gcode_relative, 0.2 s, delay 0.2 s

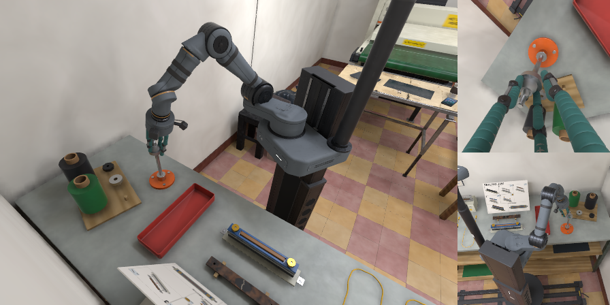R 555 -193 210, 15 -29 -95, -44 84 -33, 42. Base. Camera 612 601 847, -33 -68 -66, -91 42 3

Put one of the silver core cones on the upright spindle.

G91 G1 X0.2 Y0.2 Z-35.2 A0.0 B0.0 C0.0 S2.2
